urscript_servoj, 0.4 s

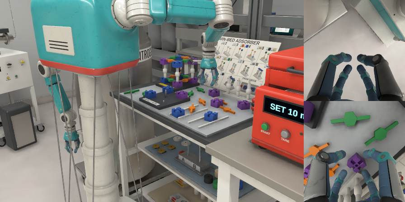R joints 72 52 -92 82 -90 63 -110, 502 -293 942, 0 1 -100, 90 -43 -1, 50, tips 0 -32 123, 32 0 123, 0 32 123, -32 0 123. L joints 6 30 -89 50 -163 21 -15, 82 341 532, 0 0 -100, 0 -100 0, 20, tips 0 17 123, 17 0 123, 0 -17 123, -17 0 123. Torso joints 590. Base. Camera -755 -1005 1361, 71 62 -34, 64 -76 -4
servoj([1.2607, 0.9162, -1.6114, 1.4321, -1.5688, 1.0978, -1.9236]) # right
rq_move(153) # right
set_thumb([0.000, -0.032, 0.123]) # right
set_index([0.032, 0.000, 0.123]) # right
set_middle([0.000, 0.032, 0.123]) # right
set_ring([-0.032, 0.000, 0.123]) # right
servoj([0.1014, 0.5270, -1.5527, 0.8804, -2.8454, 0.3682, -0.2630]) # left
rq_move(215) # left
set_thumb([0.000, 0.017, 0.123]) # left
set_index([0.017, 0.000, 0.123]) # left
set_middle([0.000, -0.017, 0.123]) # left
set_ring([-0.017, 0.000, 0.123]) # left
set_torso([0.590])
set_base([0.000, 0.000, 0.0000])

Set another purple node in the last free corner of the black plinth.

servoj([1.2241, 0.9011, -1.6015, 1.3056, -1.5480, 1.0796, -2.0377]) # right
servoj([0.1009, 0.5275, -1.5522, 0.8810, -2.8463, 0.3687, -0.2626]) # left
set_middle([0.000, -0.016, 0.123]) # left
